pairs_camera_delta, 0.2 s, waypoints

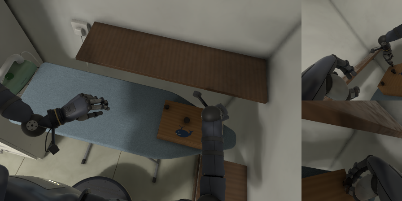R 281 72 955, -11 39 91, 84 -45 30, 10, tips 15 33 124, 24 60 125, 6 56 125, -10 43 56, -22 42 51. L -177 35 745, 62 3 79, -64 60 48, 24, tips 15 -27 124, 23 -67 125, 7 -66 125, -10 -40 66, -21 -39 60. Base. Camera 1833, 7 -47 -88

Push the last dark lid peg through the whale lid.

R: position x=+0 y=+4 z=+8 rotation rx=-0.4 ry=+0.1 rz=-0.1 grip=-10 thumb thumb_x=+3 thumb_y=+18 thumb_z=-7 index index_x=-2 index_y=-13 index_z=-5 middle middle_x=+0 middle_y=-4 middle_z=-2 ring ring_x=+0 ring_y=+0 ring_z=+0 little little_x=+1 little_y=+0 little_z=+0 | L: position x=+0 y=+0 z=+0 grip=-1 thumb thumb_x=+0 thumb_y=+1 thumb_z=+0 index index_x=+0 index_y=-1 index_z=+0 middle middle_x=+0 middle_y=+0 middle_z=+0 ring ring_x=+0 ring_y=+0 ring_z=+0 little little_x=+0 little_y=+0 little_z=+0 | base forward=+0 left=+0 turn_left=+0.0
